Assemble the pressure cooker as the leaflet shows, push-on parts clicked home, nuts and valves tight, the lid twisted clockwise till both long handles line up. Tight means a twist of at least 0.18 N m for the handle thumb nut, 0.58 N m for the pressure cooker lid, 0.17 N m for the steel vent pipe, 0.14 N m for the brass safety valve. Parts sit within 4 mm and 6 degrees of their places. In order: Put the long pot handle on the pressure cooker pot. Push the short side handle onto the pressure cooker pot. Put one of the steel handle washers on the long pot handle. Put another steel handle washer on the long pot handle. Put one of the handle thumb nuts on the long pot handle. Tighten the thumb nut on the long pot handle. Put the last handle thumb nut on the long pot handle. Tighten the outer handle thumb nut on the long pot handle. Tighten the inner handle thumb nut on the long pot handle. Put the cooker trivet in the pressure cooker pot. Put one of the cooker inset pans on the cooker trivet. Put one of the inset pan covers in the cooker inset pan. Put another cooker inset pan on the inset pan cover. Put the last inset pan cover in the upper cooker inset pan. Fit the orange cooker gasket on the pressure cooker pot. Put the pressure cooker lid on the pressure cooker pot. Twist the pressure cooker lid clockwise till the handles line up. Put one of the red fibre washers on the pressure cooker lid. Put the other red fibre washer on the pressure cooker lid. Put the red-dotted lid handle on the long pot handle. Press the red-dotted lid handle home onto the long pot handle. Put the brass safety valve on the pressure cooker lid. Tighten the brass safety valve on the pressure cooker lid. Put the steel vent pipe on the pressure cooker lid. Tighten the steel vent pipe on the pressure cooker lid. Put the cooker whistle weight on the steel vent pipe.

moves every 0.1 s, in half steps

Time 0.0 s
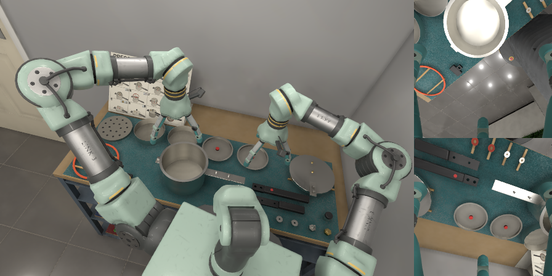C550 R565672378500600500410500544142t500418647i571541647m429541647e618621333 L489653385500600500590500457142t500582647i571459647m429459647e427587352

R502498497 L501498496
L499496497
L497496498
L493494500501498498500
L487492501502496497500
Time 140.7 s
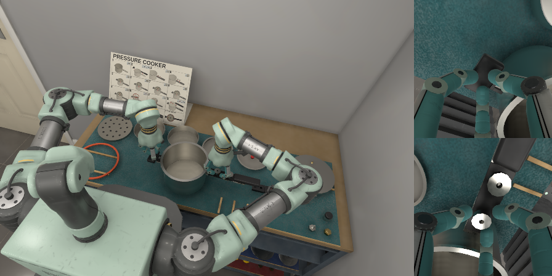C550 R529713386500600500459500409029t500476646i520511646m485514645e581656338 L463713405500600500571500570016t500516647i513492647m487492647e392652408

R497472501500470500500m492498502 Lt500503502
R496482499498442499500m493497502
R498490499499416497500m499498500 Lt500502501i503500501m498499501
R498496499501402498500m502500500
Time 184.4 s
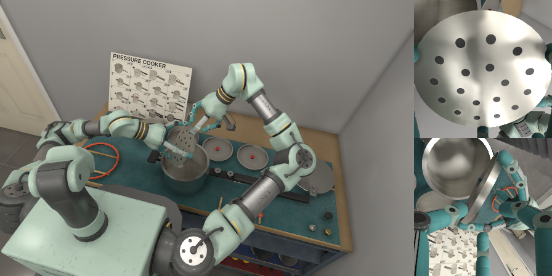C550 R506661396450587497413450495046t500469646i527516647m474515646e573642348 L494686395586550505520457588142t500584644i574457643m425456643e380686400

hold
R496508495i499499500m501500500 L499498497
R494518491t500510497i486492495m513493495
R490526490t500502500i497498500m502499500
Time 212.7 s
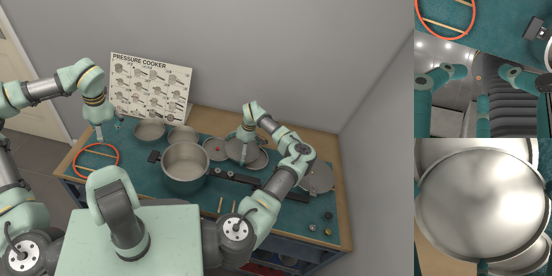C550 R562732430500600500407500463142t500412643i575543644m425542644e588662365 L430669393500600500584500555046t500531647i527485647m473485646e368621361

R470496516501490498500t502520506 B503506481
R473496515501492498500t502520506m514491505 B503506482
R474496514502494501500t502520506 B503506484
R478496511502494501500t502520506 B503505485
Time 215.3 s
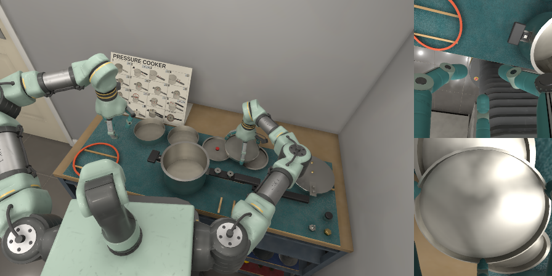C550 R561730430500600500407500462142t500413643i575543644m425543644e583662363 L439668398503600501588497547046t500531647i527485647m473485646e372621373

R492442494t502520506 L575484483510502482500
R489424495t502520506 L587482479511502481500
R487416494500498500500t502520506 L590480479510502478500
R482408490499496502500t502520506 L591480480510502478500
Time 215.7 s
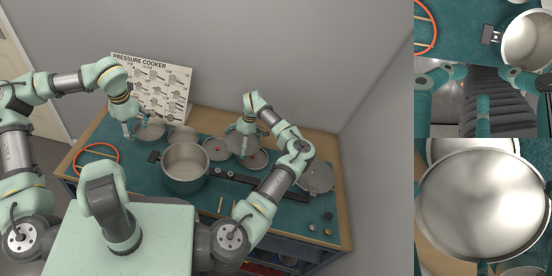C550 R559717429500600500408500461142t500413643i575543644m425543644e584655363 L455665395515599507588483545046t500531647i527485647m473485646e378623377

R476408486498496503500t502520506 L588480481510502478500
R463412480495498507500t502520506 L588482481512502479500
R453420473494498513500t502520506 L588482481512502479500
R442432468491498516500t502520506 L588482481512502479500
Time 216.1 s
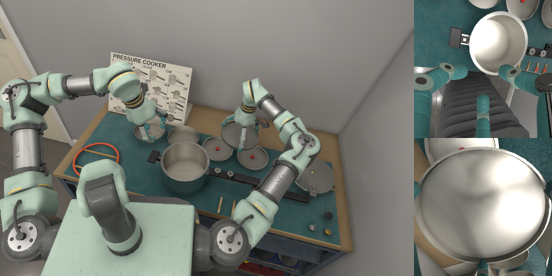C550 R553702426495600498409494459142t500413643i575543644m425543644e584647362 L471662392527595514585470542046t500531647i527485647m473485646e387624381

R437442464491498520500t502520506m513491505 L583482482509502480500
R429452459490498522500t502520506 L567484483509502484500
R426460456489498524500t502520506 L547488488506502487500
R422466454489498524500t502520506 L523494491
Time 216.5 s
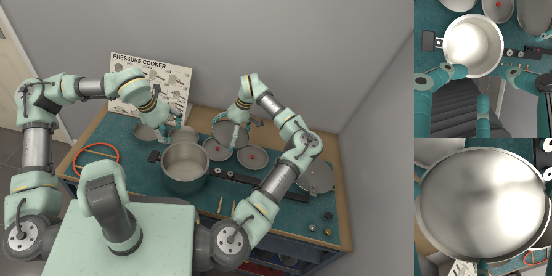C550 R540694419481598491411480459142t500413643i575543644m425543644e584645362 L484660390536592518583460540046t500531647i527485647m473485646e395625384

R422470454489498524500t502520506
R422470454489498524500t502520506
R422472454488500525500t502520506
R424472455486500527500t502520506
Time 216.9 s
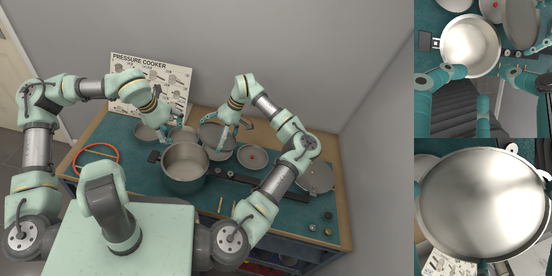C550 R526690411467593485416464460142t500413643i575543644m425543644e584647362 L484660390537591518582459539046t500531647i527485647m473485646e395626384

R427476458485500529500t502520506 L498496499
R434480462485498533500t502520506
R439484465484498535500t502520506
R447488468484500535500t502520506
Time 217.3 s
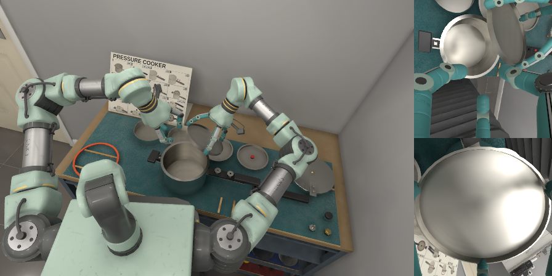C550 R514686405450583476425444464142t500413643i575543644m425543644e584653363 L484660390537591518582459539046t500531647i527485647m473485646e395626384

R452490472484500535500t502520506
R456494475484500535500t502520506
R460496477484500535500t502520506
R462498481484500535500t502520506
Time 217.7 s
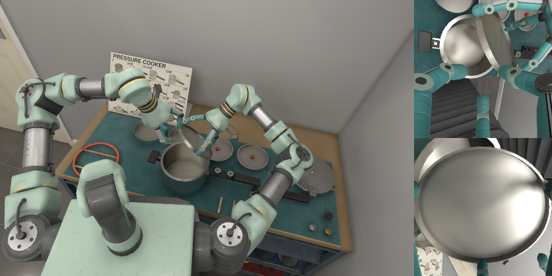C550 R506685400434568468439427471142t500412643i575543644m425543644e583661363 L484660390537591518582459539046t500531647i527485647m473485646e395625384

R463500480484500535500t502520506
R465500481484500535500t502520506
R465500481482500534500t502520506
R470500484485500529500t502520506
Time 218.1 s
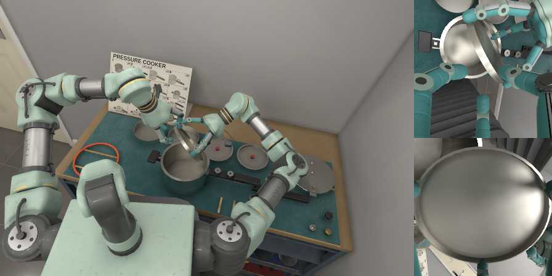C550 R499685397421549462456413479142t500412643i575543644m425542644e583671361 L484660390537591518582459539046t500531647i527485647m473485646e395625384

R475500488489500524500t502520506
Rt502520506
Rt502520506
R498496496499500502500t502520506
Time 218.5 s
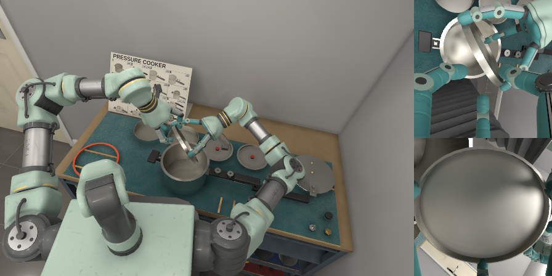C550 R497685396418541461463409482142t500412643i575543644m425542644e582676361 L484660390537591518582459539046t500531647i527485647m473485646e395625384

Rt502520506
Rt502520506
Rt502520506
Rt502520506m512491505
R498498496t502520506 L497498498
Rt502520506
Rt502520506
Rt502520506
Rt502520506
Rt502520506
Rt502520506 Lt500499500i499500500
Rt502520506 L499504497t500496499i495503499m505503499
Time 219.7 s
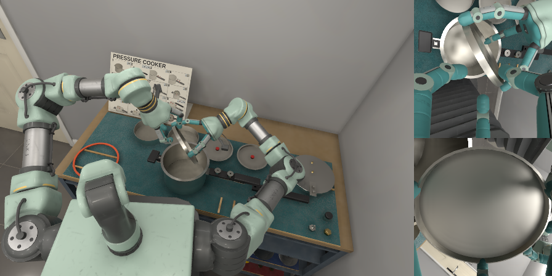C550 R497685396417540461464408483142t500412643i575543644m425542644e582676361 L484660390537591518582459539045t500530647i527485647m473485646e395626384

Rt502520506 L506514499t500484494i480511491m519511491
Rt502520506 L509526501t500495499i493504498m506504498
Rt502520506 L511530502t500486495i483510492m517510492
Rt502520506 L511530502500500500500t500507504i509495505m491495505
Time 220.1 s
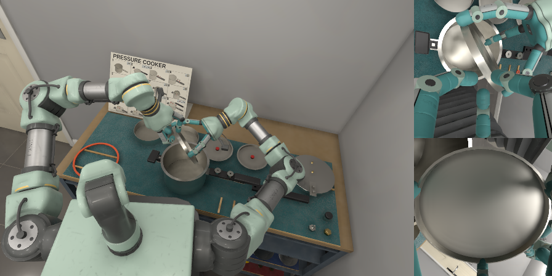C550 R497685396417540461464408483142t500412643i575543644m425542644e582676361 L486665390537591518582459539013t500517643i511493641m488494641e396628385

Rt502520506 L511528502t500507503
Rt502520506 L511526502
Rt502520506 L511524502m495497502
Rt502520506 L506518502
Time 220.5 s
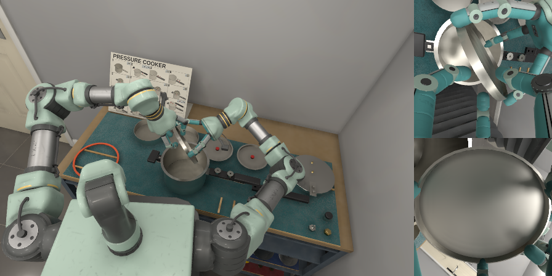C550 R497685396417540461464408483142t500412643i575543644m425542644e582676361 L488670391536591518582460540037t500527647i523487647m477487647e398631386

Rt502520506
Rt502520506
Rt502520506
Rt502520506
Rt502520506 Lt500499500i499501500m501500500
Rt502520506 Lt500495500i495503500m505502500
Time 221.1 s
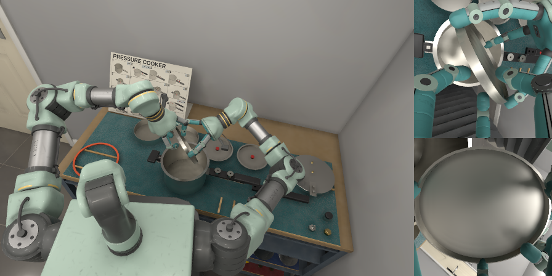C550 R497685396417540461464408483142t500412643i575543644m425542644e582676361 L488671391537591518582459540037t500526647i523487647m477487647e399632386

Rt502520506
Rt502521506 Lt500495500i495503500m505503500
Rt502521506 Lt500495500i495503500m505503500
Rt502520506i482484507 Lt500495500i495503500m505503500
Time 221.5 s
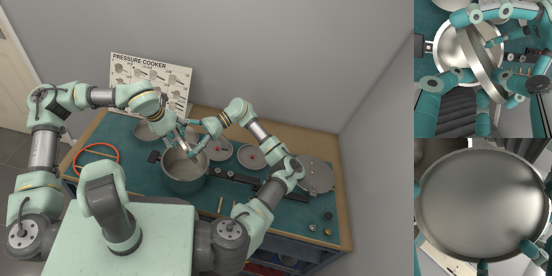C550 R497685396417540461464408483142t500413643i575543644m425542644e582676361 L488671391537591518582459540023t500520647i517491647m483490647e399632386

Rt502520506 Lt500495500i495503500m505503500
Rt502520506 Lt500495500i495503500m505503500
Rt502520506 Lt500495500i495503500m505503500
Rt502520506 Lt500495500i495503500m505503500
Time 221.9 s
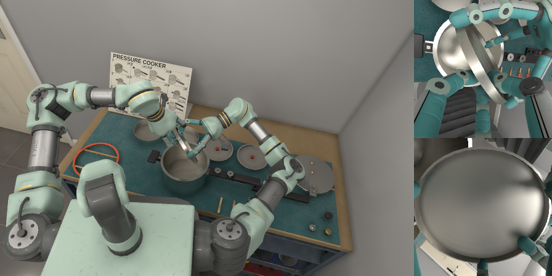C550 R497685396417540461464408483142t500412643i575543644m425542644e582676361 L488671391537591518582459540010t500514647i511494647m489493647e399632386

Rt502520506 Lt500499500i494503500m505503500
Rt502520506 Li494503499m505503499
Rt502520506 Lt500501499i499501499m506504499
Rt502520506 Lt500493497i495504496m505504496
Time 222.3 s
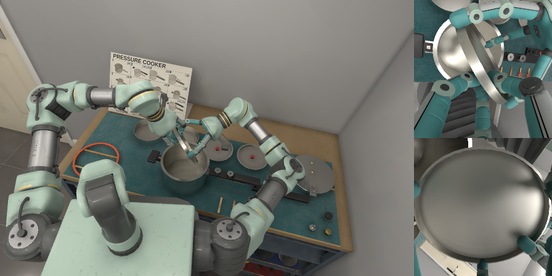C550 R497685396417540461464408483142t500413643i575543644m425542644e582676361 L488671391536591518582460540005t500514647i507495647m493496647e399632386

Rt502520506 Lt500487494i488508491m511507492
Rt502520506 Lt500483491i481511486m516510487
Rt502520506 Lt500485492
Rt502520506 Lm517510488
Rt502520506
Rt502520506
Rt502520506
Rt502520506
Rt502520506m512491505
Rt502520506
Rt502520506
Rt502520506 L497494498
Rt502520506
Rt502520506
Rt502520506
Rt502520506
Rt502520506
Rt501514505i487489506m509494504
Rt500504501i497497502m502498501
Rt500499499i501500499m499500499
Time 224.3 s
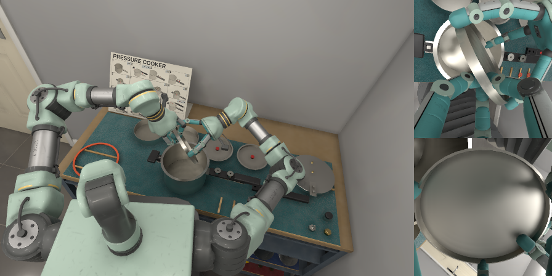C550 R497685396418541461463409483142t500413643i576545643m425544643e582676361 L488671392536592517583460540000t500511645i506496645m495496645e399632386

Rt500497499i502500499m498501499
Rt500496498i502501498m497501498
Rt500495497i503501498m497502498 Lt500487493
Rt500488491i511506490m488507490
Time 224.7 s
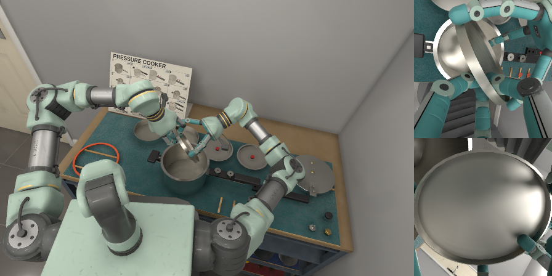C550 R497685396417540461464409483142t500409641i578546641m421545641e582676361 L488670392536591518582460540000t500510645i506496645m495496645e399632386

Ri510505492m490506492
Rt500493495m494504495
Ri502501499
R501496498
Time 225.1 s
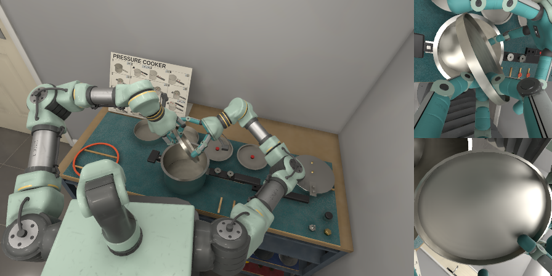C550 R497685396417540461464408483142t500399634i588551634m413551634e582676361 L488670392536591518582460540000t500510645i506496645m495496645e399632386

R509492504
R522486510
R538478516
R549472521
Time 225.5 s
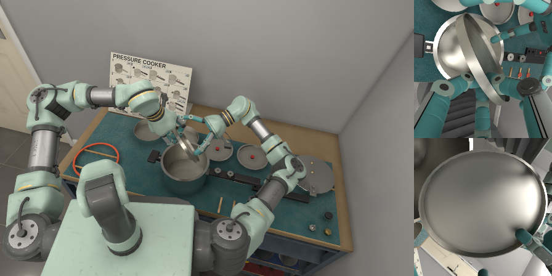C550 R501684398417540460464408483142t500399634i587551635m413551634e582674361 L488670392536591518582460540000t500510645i506496645m495496645e399632386

R554468524
R552470523
R542474519
R530482513
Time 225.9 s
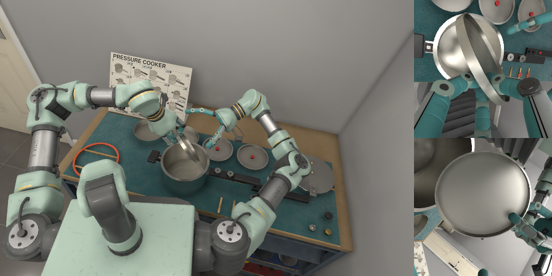C550 R510679402417540461464408483142t500399634i587551635m413551634e584669361 L488670392536591518582460540000t500510645i506496645m495496645e399632386

R515488506
hold
hold
hold
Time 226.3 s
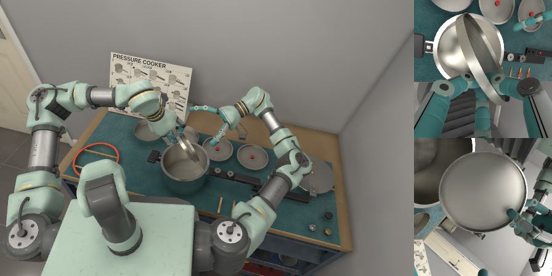C550 R513678403417540461464408483142t500399634i587551635m413551634e584667361 L488670392536591518582460540000t500510645i506496645m495496645e398632386

R506500502506500487500t500507505i497498503m504497503
R518502505514500473500t500513509i491494507m510494508
R532502510521500459500t500513509
R538504512524500451500t500511507i489493508m510494508 L499496497500498500500
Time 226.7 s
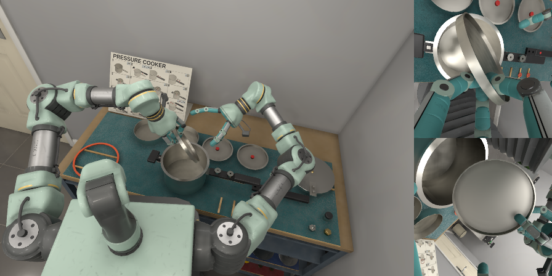C550 R517679405425556465449417476142t500411643i580546641m421546641e585662361 L488670392536591518582460540000t500510645i506496645m495496645e398632386

R540506513526500448500t500509505i489494507m510494507 L501494498494492501500
R540506513527500446500t500508503i490495505m510494505 L504494501489482505500
R540506513527500446500t500507502i490495503m511494503 L508492503481466506500
R541506514527500446500t500505501i490495501m510494501 L514490505476454510500
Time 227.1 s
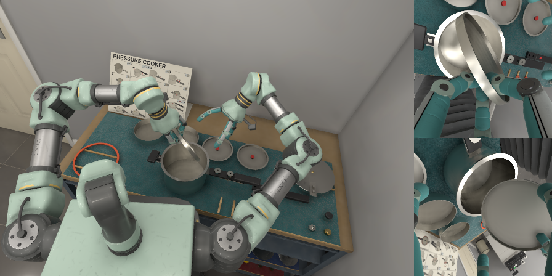C550 R525682408449582476426443464140t500421647i567539647m434538647e586651361 L489670392531594515577466553000t500510645i506496645m495496645e402631386

R541508514527500446500t500504500i489494500m510494500 L515488506475446512500
R540508513527500446500t500505500i490494500m509495500 L517486507475442515500e560480500
R540508513526500445500t500509500i490494500m509495500 L517486507477440516500e562482498
R538508512524500446500t500509500i490494500m509495500 L517488507479438517500
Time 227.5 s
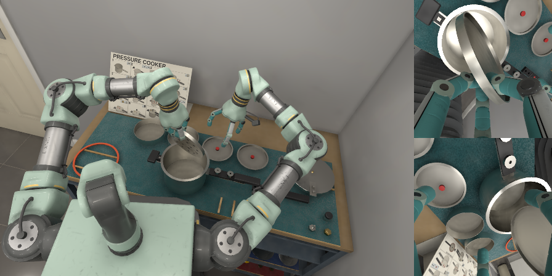C550 R534684411479597490412477458115t500430647i554532647m445532647e586643360 L492668394518598509555483582000t500510645i506496645m495496645e412627386

R532508510522500454500t500509500i490494500m509495500 L514490507480438515500
R524506507518500464500t500508500i490494500m509495500 L514490507482438516500
R515502503512500479500t500508500i490494500m509495500 L510492507480438511500
Rt500509500i490494500m509494500 L508492506481436506500
